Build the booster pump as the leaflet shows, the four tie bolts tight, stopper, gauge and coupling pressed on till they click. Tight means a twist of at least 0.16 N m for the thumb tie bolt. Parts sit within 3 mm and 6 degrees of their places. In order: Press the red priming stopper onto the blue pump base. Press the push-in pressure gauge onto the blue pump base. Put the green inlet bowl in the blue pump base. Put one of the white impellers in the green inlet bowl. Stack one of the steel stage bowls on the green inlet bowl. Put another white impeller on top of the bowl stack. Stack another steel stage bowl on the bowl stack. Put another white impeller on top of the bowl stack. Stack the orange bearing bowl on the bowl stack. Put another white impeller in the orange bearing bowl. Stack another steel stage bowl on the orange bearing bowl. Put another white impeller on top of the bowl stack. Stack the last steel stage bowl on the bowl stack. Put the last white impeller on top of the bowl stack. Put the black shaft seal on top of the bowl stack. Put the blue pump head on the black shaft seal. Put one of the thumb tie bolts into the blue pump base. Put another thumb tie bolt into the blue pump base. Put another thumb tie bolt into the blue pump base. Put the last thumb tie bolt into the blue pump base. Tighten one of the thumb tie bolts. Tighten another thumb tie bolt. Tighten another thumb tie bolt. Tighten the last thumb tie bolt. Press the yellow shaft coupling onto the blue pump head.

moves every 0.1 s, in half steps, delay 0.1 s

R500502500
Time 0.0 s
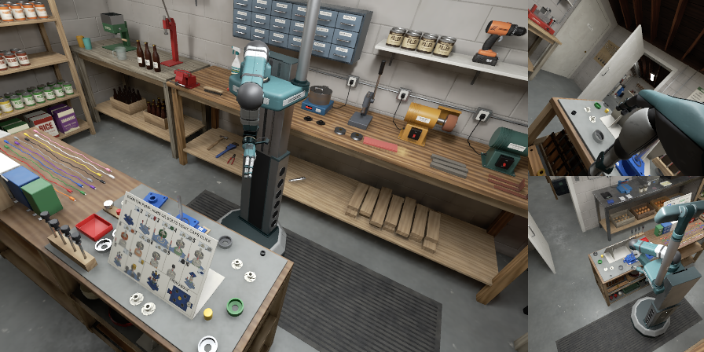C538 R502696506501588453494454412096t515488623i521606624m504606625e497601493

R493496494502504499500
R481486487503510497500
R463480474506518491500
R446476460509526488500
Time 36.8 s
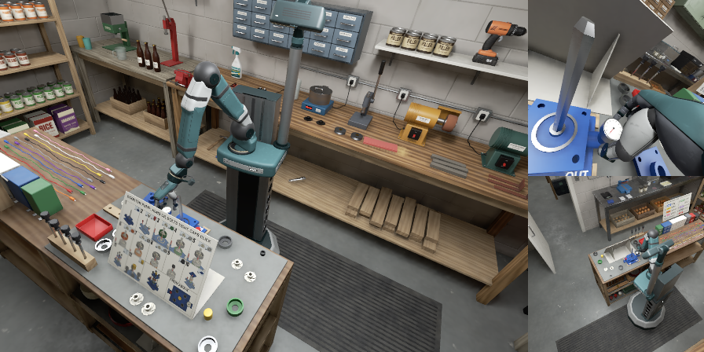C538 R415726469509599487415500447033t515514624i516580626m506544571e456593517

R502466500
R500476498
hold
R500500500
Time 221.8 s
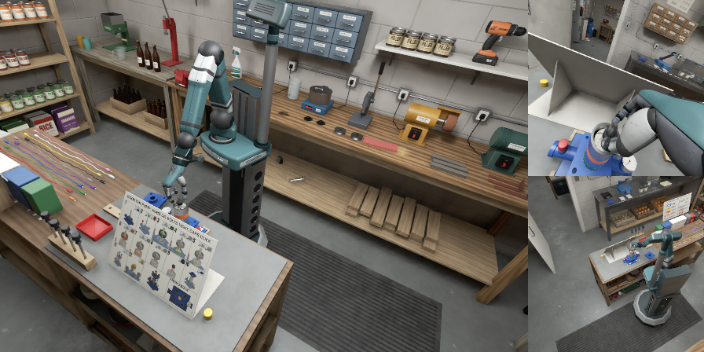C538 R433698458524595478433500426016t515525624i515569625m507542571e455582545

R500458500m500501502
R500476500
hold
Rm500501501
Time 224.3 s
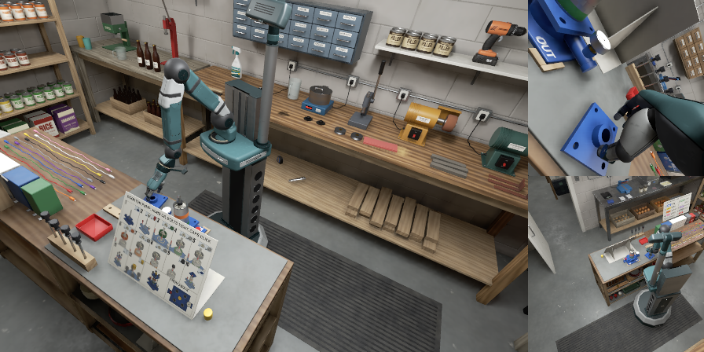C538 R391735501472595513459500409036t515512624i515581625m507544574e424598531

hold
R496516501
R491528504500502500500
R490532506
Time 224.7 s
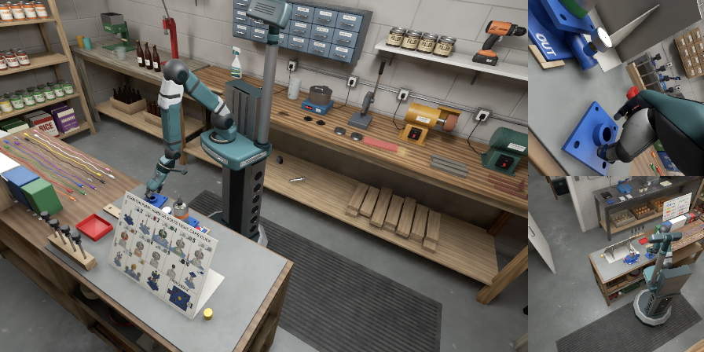C538 R390737501472595513458500409036t515512624i515581625m507544574e423599531

R492528506500502500500
R495518503500502500500
hold
hold
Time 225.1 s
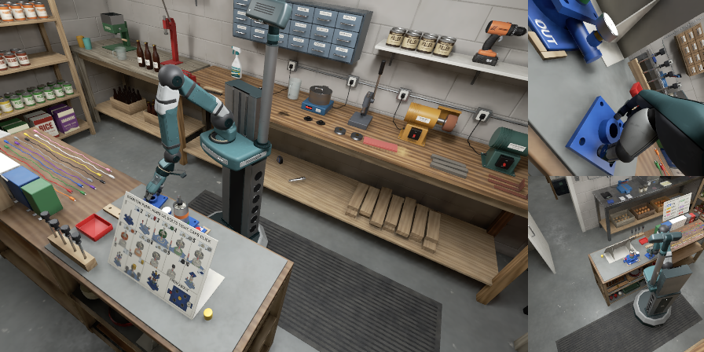C538 R388741502472595514457500410036t515512624i515581625m507544574e419603528

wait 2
Rt500507500i500494500
Rt500513500i500488500
Rt500512500i500488500
Rt500511500i500489500
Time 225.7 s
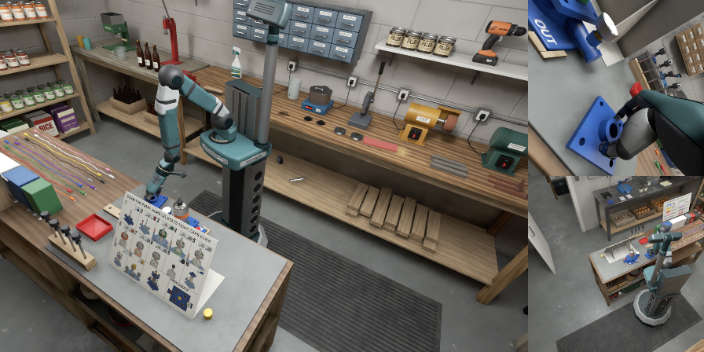C538 R388741502472595514457500410024t515520624i515574626m507544574e418603528

Rt500500499i500497499
Rt500504498i501494498m500500498
Rt500507498i501491498m500500497
R500502502497506495500m500500497
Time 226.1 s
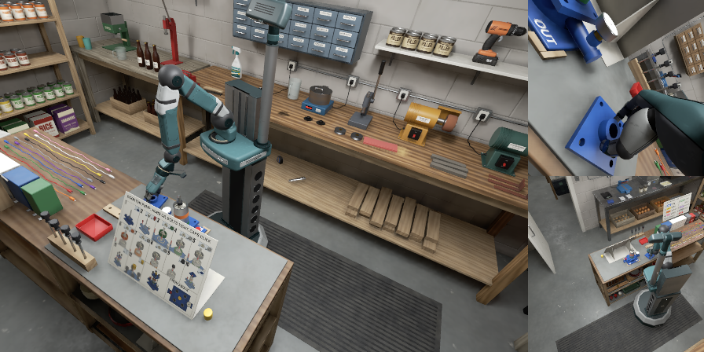C538 R388741502472595514457500410023t515521624i515572625m507544573e418603528

R498502501496512493500t500509499i501491499m500500497
R498502501493518488500i501491498m500500497
R498502501489524485500t501509499m500500497
R496502501488528483500m500500497
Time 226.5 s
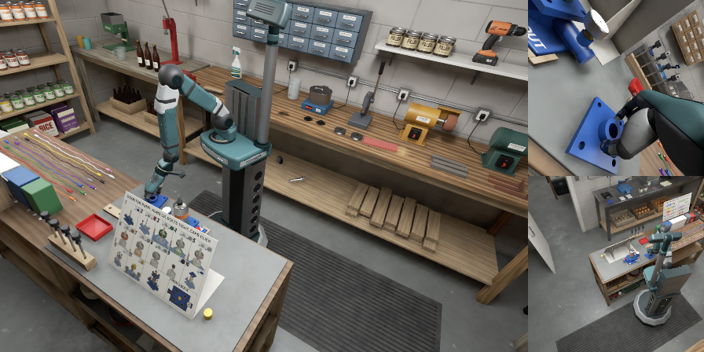C538 R388741502480597512448500415022t514521624i515571625m507544569e418603529

R496502501488528483500
R495502503487528485500m500500497
R497502503487528486500
R497502503485530486500m500500497
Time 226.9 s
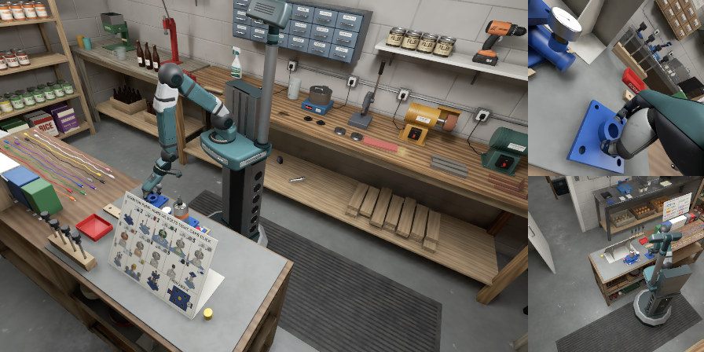C538 R388741502494600506431500427021t514521624i515571625m507544565e418602530

R497502503485530486500
R497502503484528488500
R497502505484528490500t503509499m500501499
R497502505484528490500
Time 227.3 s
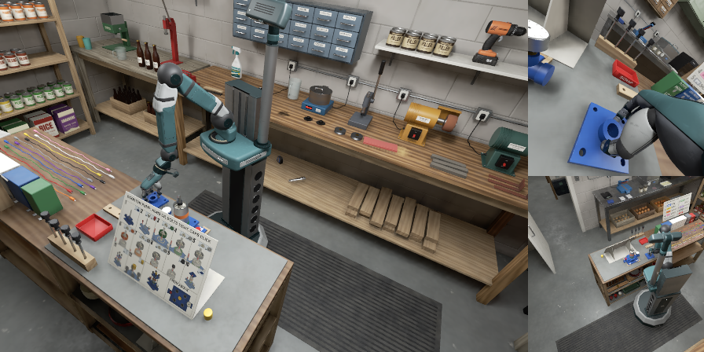C538 R388741502503600495417500444021t514521624i515571625m507544563e417602531

R499504506482528489500
R499504504482528491500
R499504504483526494500
R499504504487520495500
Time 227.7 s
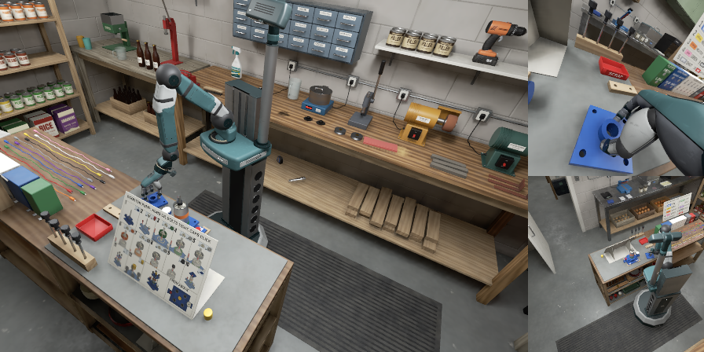C538 R388741502508598481408500462022t515521625i515571625m507545563e415604531

R499502504490514498500
R500502502494508499500
hold
hold
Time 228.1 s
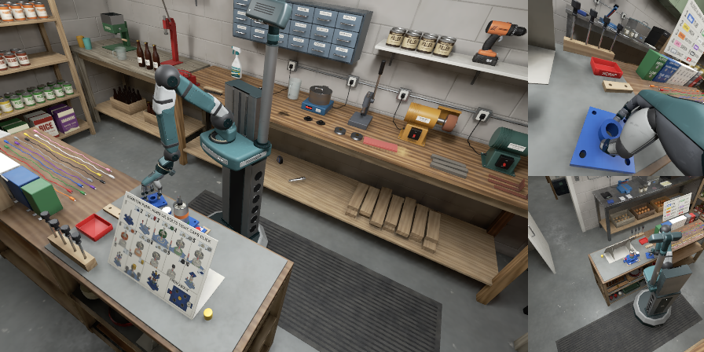C538 R388741502508596474405500470022t515521625i515571625m507545563e414605531

hold
hold
hold
R501502502
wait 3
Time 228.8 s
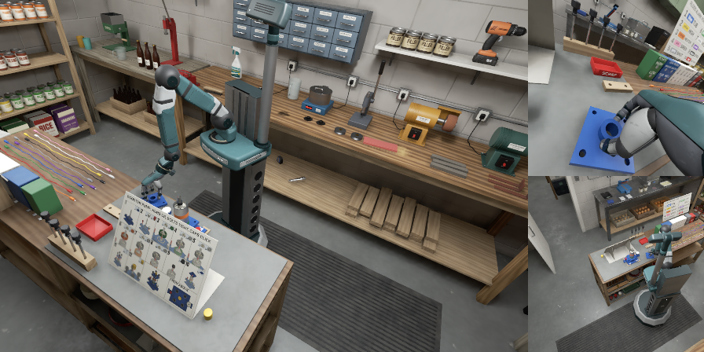C538 R388741503508596474405500470022t516522625i515571625m507545563e414605531

Rt501514496i502486497m500500501
R500498500t501521494i503480494
R500480500t501521494i503479494
R501454496500498500500t501522494i502478494
R508426485500496500500i502478494m500500499
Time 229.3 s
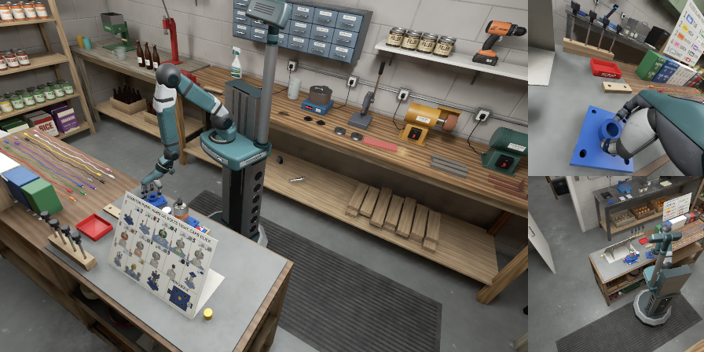C538 R388739503508596474405500470020t515523624i516571625m507545563e415603532

R513406472500492500500t502522494
R520406453500486500500
R526412438500482500500
R528418429500480500500
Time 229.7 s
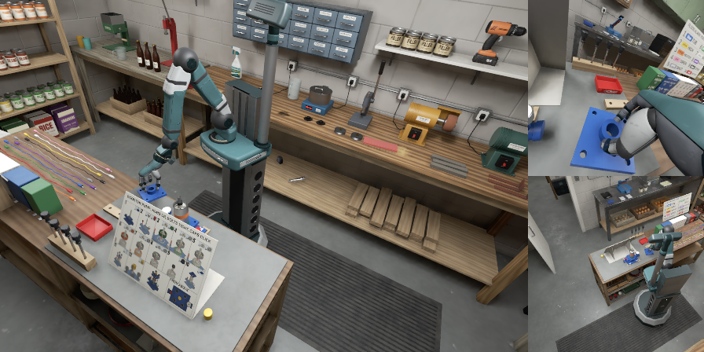C538 R391720496510596475407500463020t515523624i514570625m507545563e431589541

R530418427500480500500
R534418428498482500500
R541418428498482500500
R546422429500480500500
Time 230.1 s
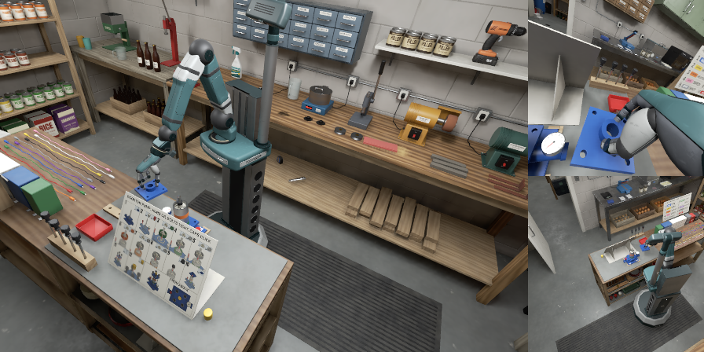C538 R398703481513596477413500450020t515523624i514570625m507545563e445582548

R552426432500480500500
R563430437498478500500
R576434443498478500500
R589444450500476500500
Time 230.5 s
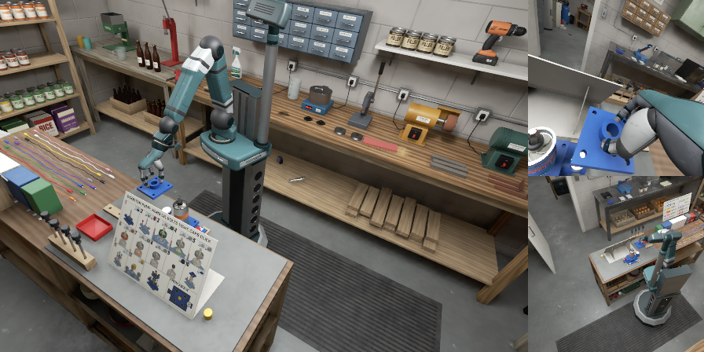C538 R409688468516596479422500437020t515523624i514570625m507545563e454580555

R595456458500474500500
R600472463500476498500
R593488467499478498500
R563512479498484500500
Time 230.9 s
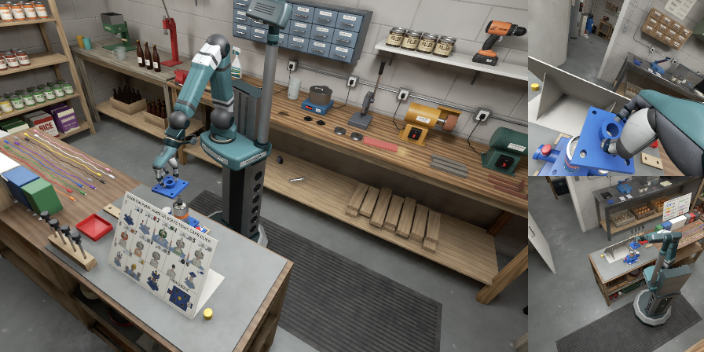C538 R428679461520596483434500425020t515523624i514570625m507545563e460578560

R532532489
R511528497
R504512499
hold
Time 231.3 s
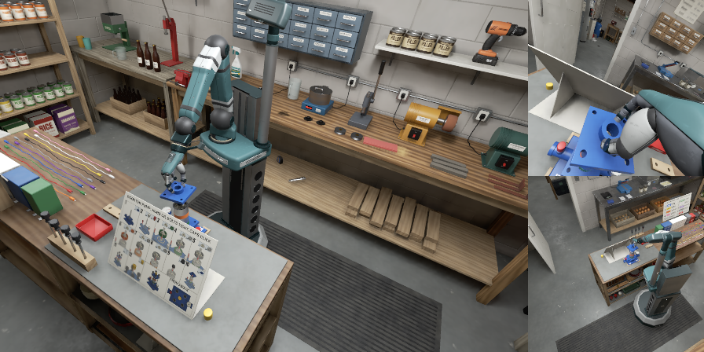C538 R433684459521596483438500421020t515523624i514570625m507545563e459579557

hold
R500502498499502498500
R499506498497506495500
R498512500497506495500
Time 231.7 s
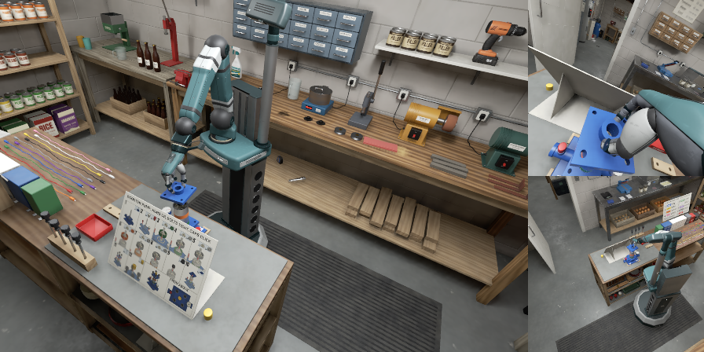C538 R434684459522596482437500422020t515523624i514570625m507545563e459579557

R498520501497504497500
R498530500
R500536500
R500534502
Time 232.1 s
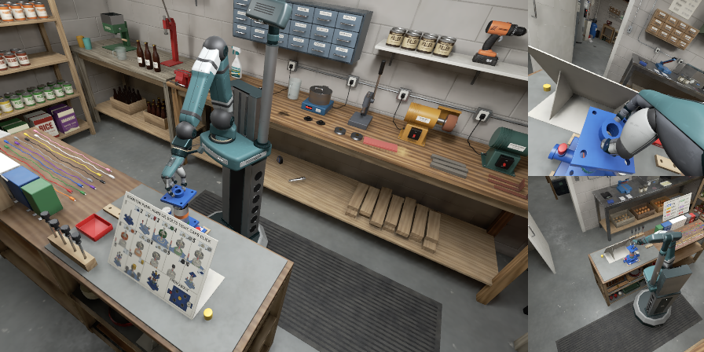C538 R434689458523595480435500424020t515523624i514570625m507545563e458579553

R500526502
R500518502
R500512500
R500512500
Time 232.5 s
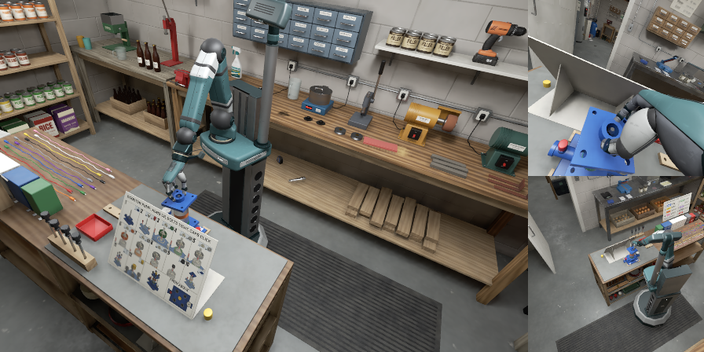C538 R434694458523595480435500424020t515523624i514570625m507545563e457581549

R500512500
R500512502
R500512502
R500512502
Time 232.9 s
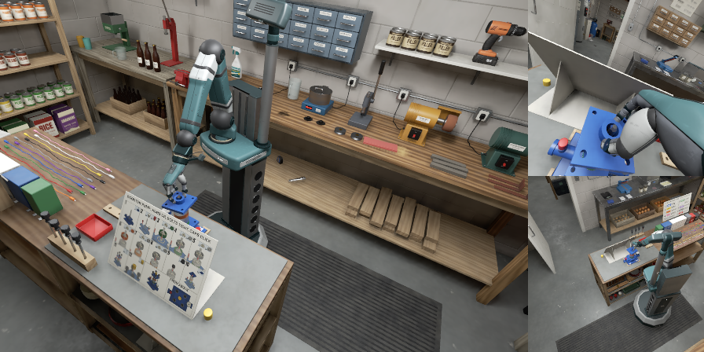C538 R434697458523595480435500424020t515523624i514570625m507545563e456581546

R500512500
R500508500
hold
hold
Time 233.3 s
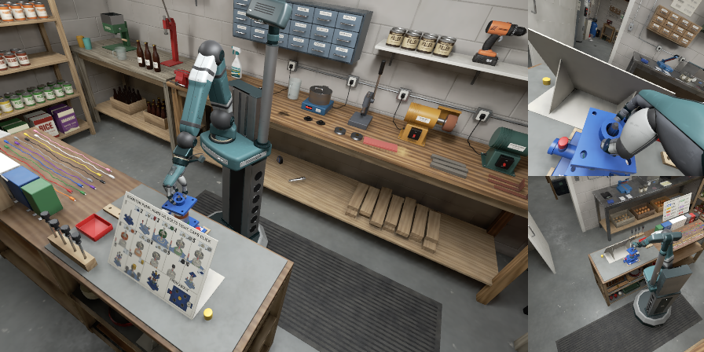C538 R434699458523595480435499424020t515523624i514570625m507545563e455582545

R500502502500502498500t501520494i504479494
R500502502499504496500t501518495i504481495
R500502500497506497500t501517496i503483496
R500502500497504497500t501515497i502484496
R500502500499504498500i501485496
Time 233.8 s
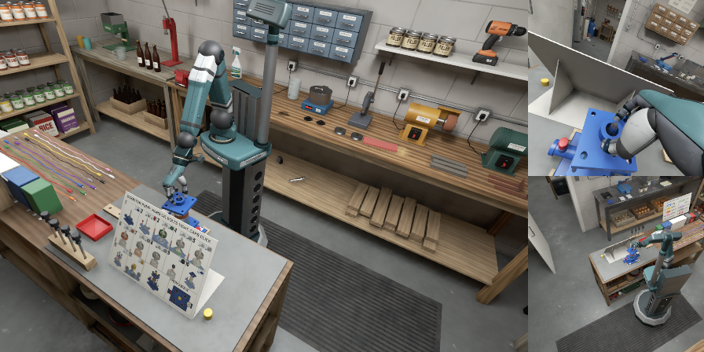C538 R433699458524595478433500426021t514522624i516570625m507545563e455582545

R500502500499504498500t501514497
R500502500497504497500i501486497
R500500502497504497500
R500500502497504497500t502514497i501487497
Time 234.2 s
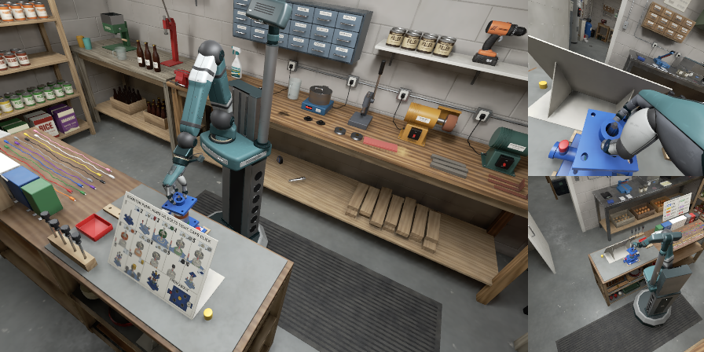C538 R433699458525594476431500428021t514522624i516570625m507545563e455582545

R500502500497504497500
R500502500497504497500
R500502502497504497500
R500502502497504497500
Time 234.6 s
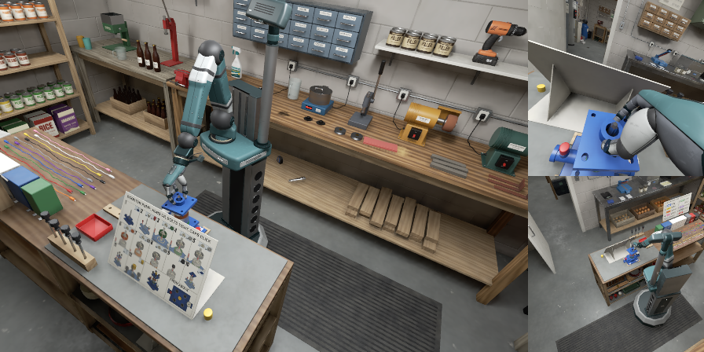C538 R434699458526593473429499430021t513522624i515571625m507545563e455582545

R500502502499504496500
R500502502499504496500
R500502502497504497500t503513497
R500502502497504497500
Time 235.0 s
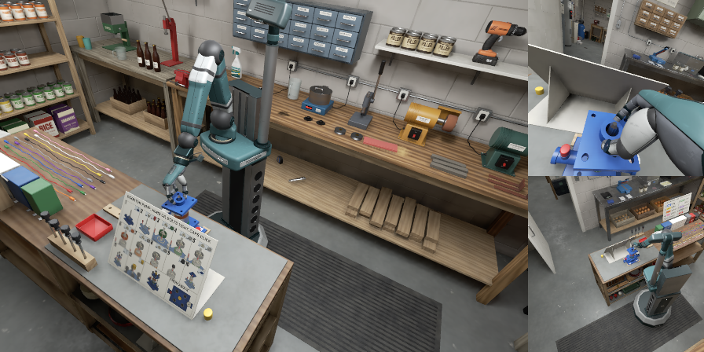C538 R434699459527592471427500432021t513522624i515571625m507545563e455582545

R500502500497504497500
hold
hold
hold
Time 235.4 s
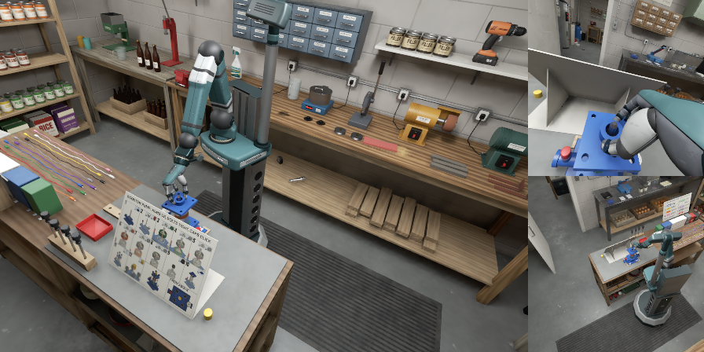C538 R434699459528591468425500434021t514522624i515570625m507545563e455582545

R500500500499502498500
hold
R500502502497504497500
hold
R500502502497504497500
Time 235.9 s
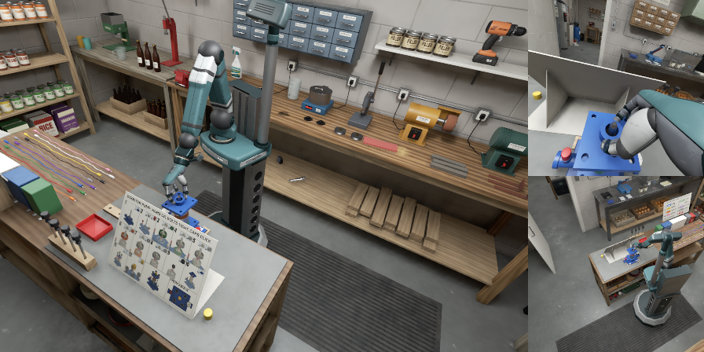C538 R433699459528590467424500435021t514522624i515570625m507545563e455582545

hold
R500502502499502498500
R500502502499502498500
R500502500499502498500
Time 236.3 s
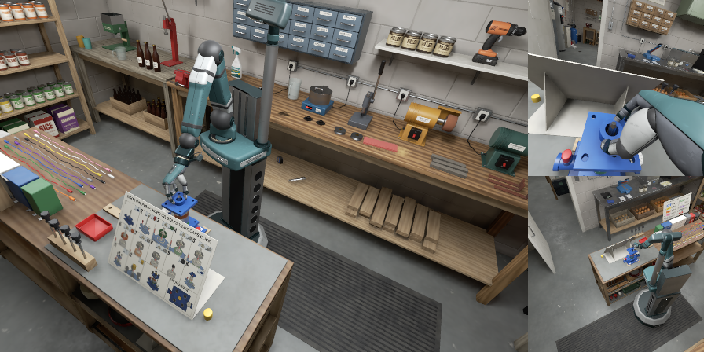C538 R433699459529589464423500437021t514522624i515571625m507545563e455582545

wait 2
R500504500t502507499i501493499
Rt500501500i500500501
Rt500498500i500502500
Rt500496500i500504500
R500502500t500491500i500509499m500499503
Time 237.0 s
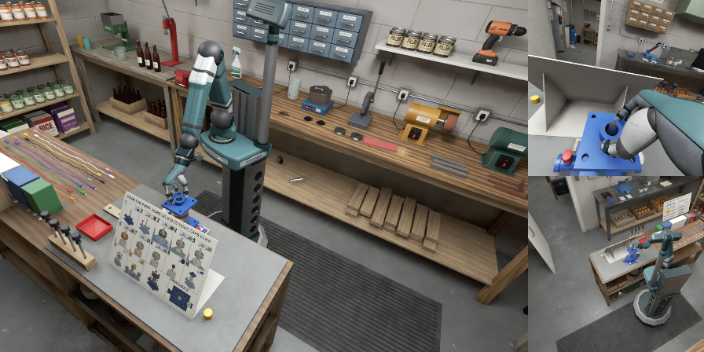C538 R433699459529588464422500438023t514521624i515572626m507545563e455582545

Rm500499507
Rt500496500i500505500m500498507
Rt501499500i500501500m500500506
R500492500m500500505
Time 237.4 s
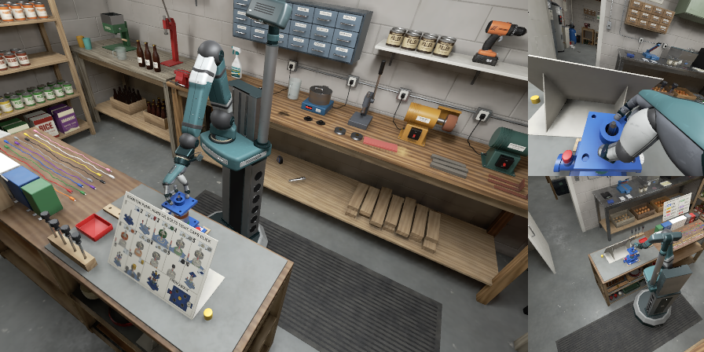C538 R433699459529588464422500438034t514513624i515581625m507543569e455582545

R500476500
R500464500
R500462500
R500474500m499500501
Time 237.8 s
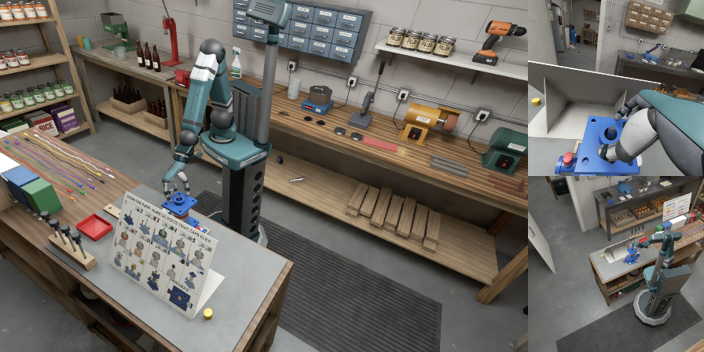C538 R433694459529588464422500438034t515513624i515580625m507543573e457580549

R500488500
hold
hold
hold
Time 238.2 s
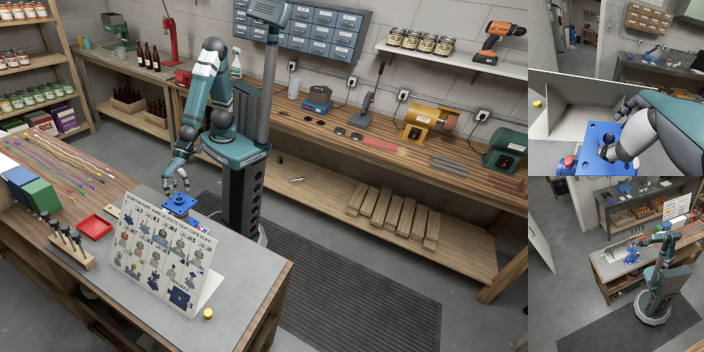C538 R433690459529588464422500438034t515513624i515580625m506543574e458580553

R487492501500502502500t500505500i500495500
R470482505500506502500
R440486508503510503500t500505500i500495500
R413500509505514503500t500501500i500498500
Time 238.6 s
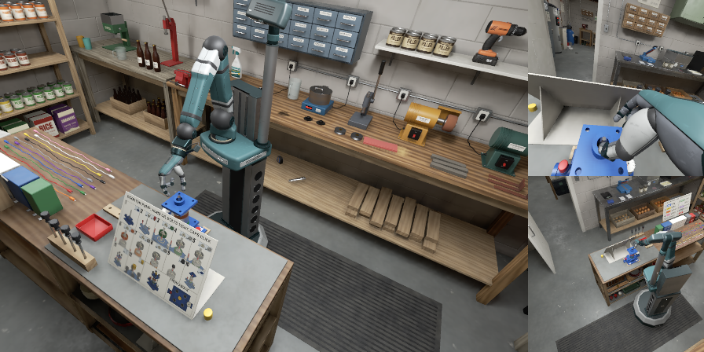C538 R429688459527589463420499440029t515517624i515577625m506543574e458579554

R399506510505516505500t500505499i501494499m501500499
R392506512505516505500t500501500i500498500m501500500
R389506516507516506500t500506499i500493499m500500498
R389508516507516504500t500499501i500502501m500500501
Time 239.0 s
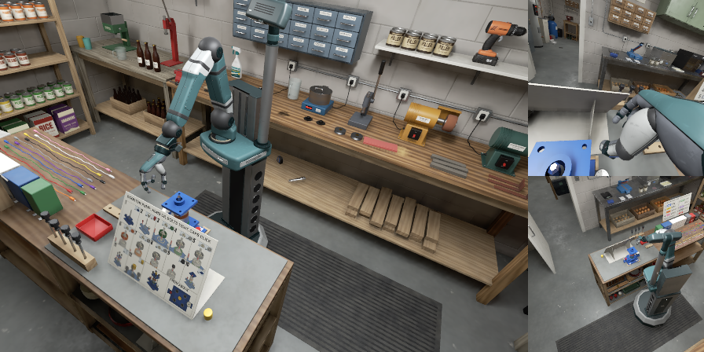C538 R409688461520591464414499449023t515520624i515573625m507543574e454580551

R388506511507514506500
R387506507507512506500
R388506501507510506500
R388506495507508504500
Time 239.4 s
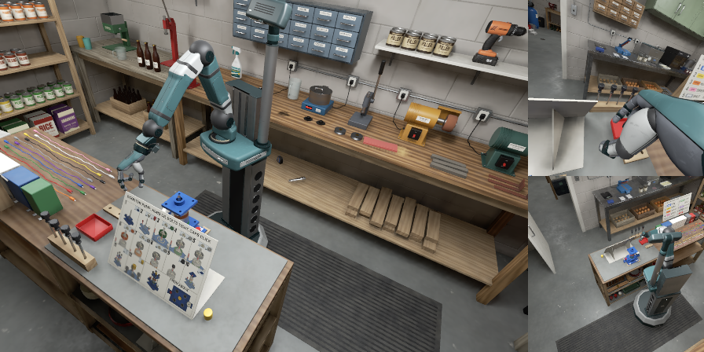C538 R386689462515593467410499457025t515519625i516574626m506543575e446583546

R389506489507506504500
R390506485507504504500
R394506480507502504500
R396506472505502503500
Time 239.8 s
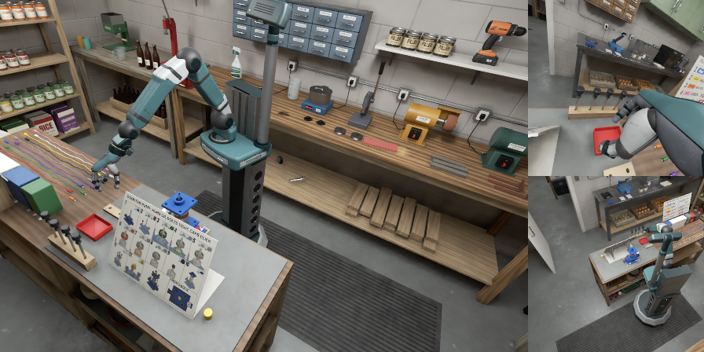C538 R363690459511595472408500461025t515519625i516574626m506543575e434589539

R398506464505500503500
R399506460505498503500
R399506457505496503500
R402506455505496503500
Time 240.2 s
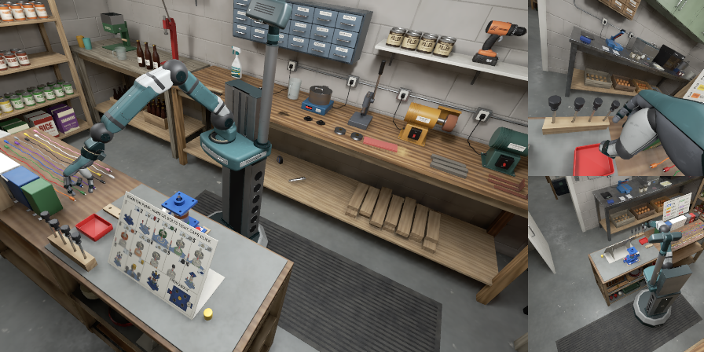C538 R342691450510597477408500460025t515519625i516574626m506543575e422599531

R402506455505496503500
R404510454505496503500
R412522458505496503500
R426536465503496503500
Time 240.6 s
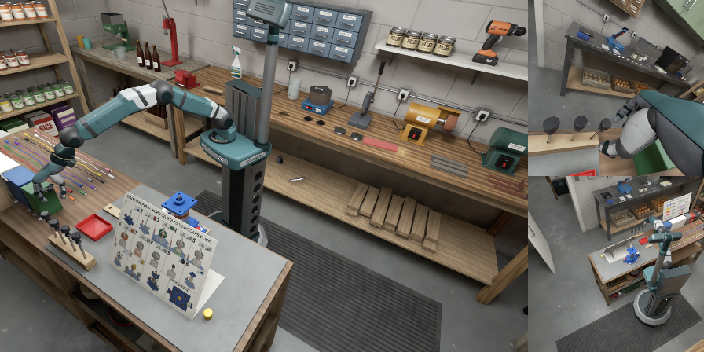C538 R322692441509598482409501458025t515519625i516574626m506543575e409617522

R456544479
R483544492
R499528498
hold
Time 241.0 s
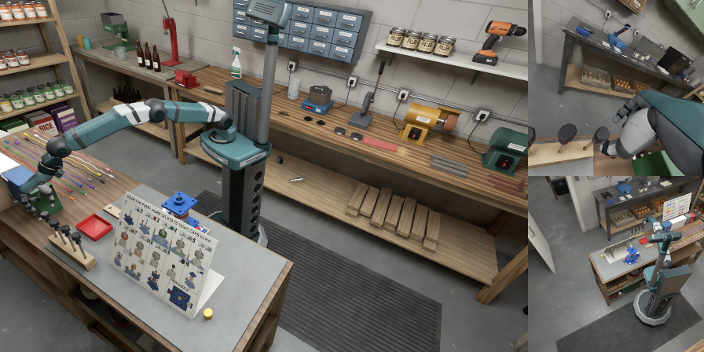C538 R314700437509598484410501457025t515519625i516574626m506543575e401635517

hold
hold
R500514498
R503526495
R504532493500498500500
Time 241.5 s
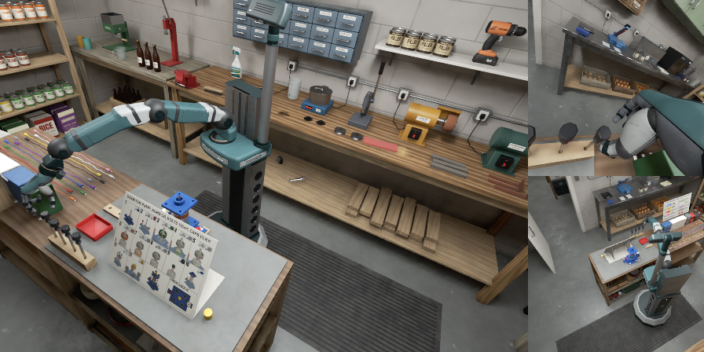C538 R314701437508598483410500457025t515519625i516574626m506543575e401636517

R503528495
R501518496
R500508498
hold
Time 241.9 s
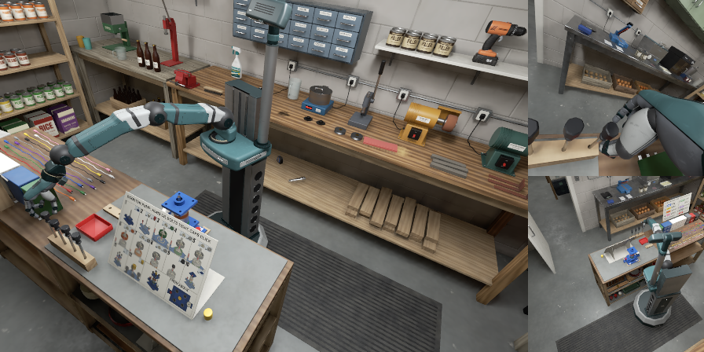C538 R315707436508598484410500456025t515519625i516574626m506543575e401638516

hold
Rt500506500i500494500
hold
Rt500506500i500493500
Rt500506500i500493500
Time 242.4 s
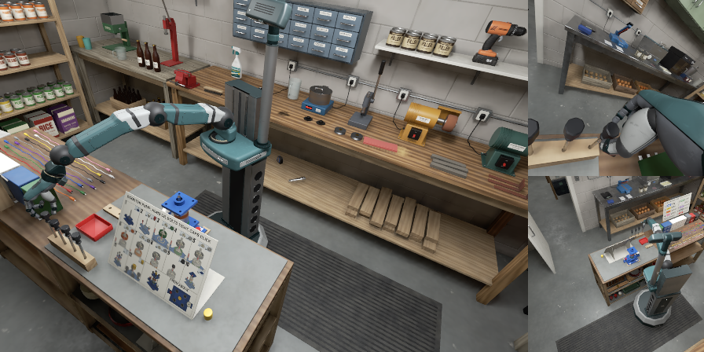C538 R315707435508598483410500456019t515523625i516570626m506543575e401638516

Rt500505500i500493500
Rt500501499i500497499
Rt500505498i500494498m500500499
Rt501509497i501491497m500500497
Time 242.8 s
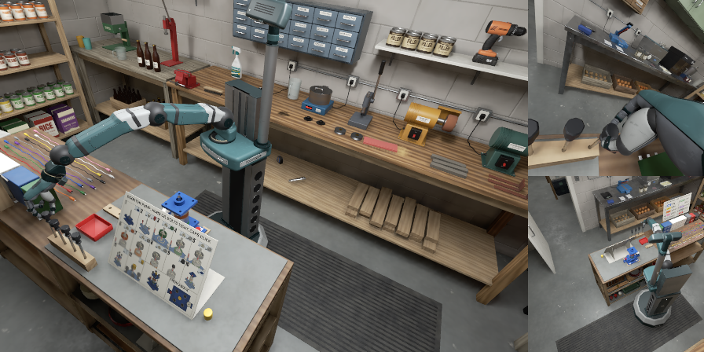C538 R315707436508598483410500456014t515526625i515565626m507543575e401638516

R500498500t501512497i501489497
R500478502m500500497
R500456502m500500497
R500438502m500500497
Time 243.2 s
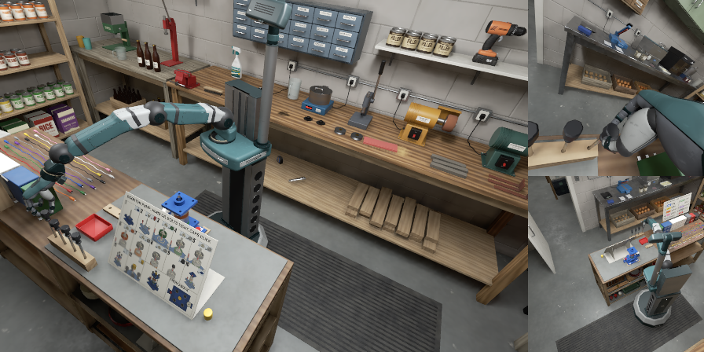C538 R315703436508598483410500456012t515527624i515564625m507543571e401637516

R503430503m500500497
R520432511
R544442523500498500500m500500497
R569454536
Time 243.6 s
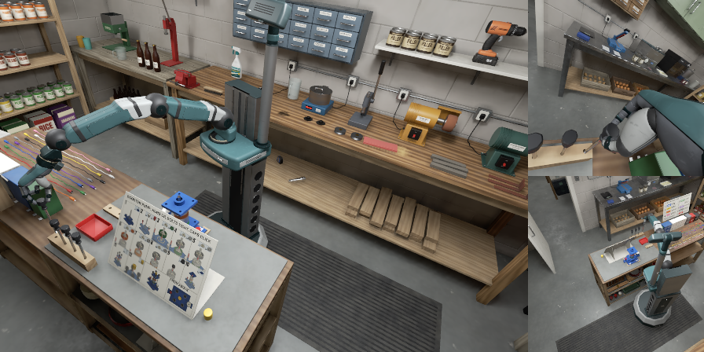C538 R317690437508598483410500456012t515527624i515564625m507544568e403629518

R585464546502496500500m500500497
R593470550502496499500
R595472548502496499500m500501498
R596474544502494499500
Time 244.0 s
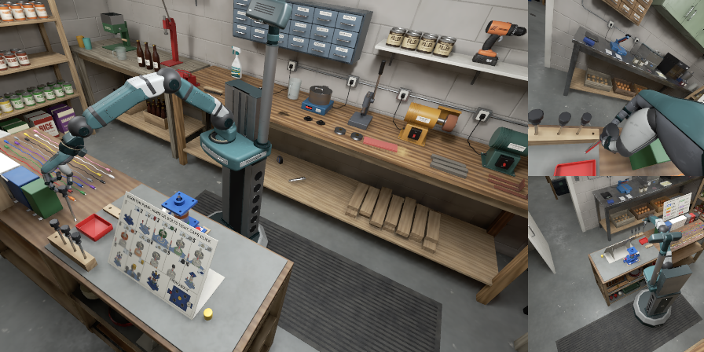C538 R335682447508598483411499453012t515527624i515564625m507544565e416606527

R599472543502492499500
R600472537502492499500
R602472529502490499500
R604472522502488499500
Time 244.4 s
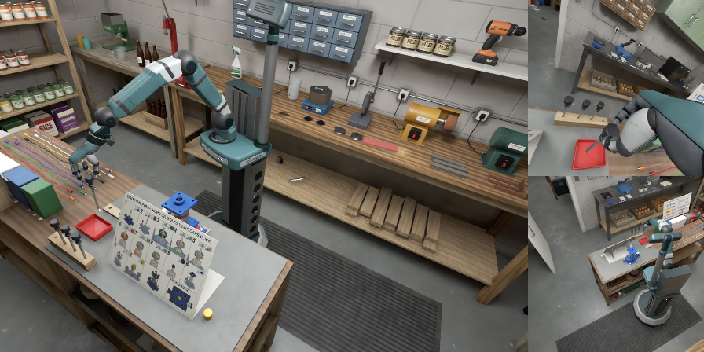C538 R356675456509598484414499449013t515527624i515564625m507545564e430591537

R605472516502488499500
R607470508500486498500
R608470498500484498500
R608472490502480499500
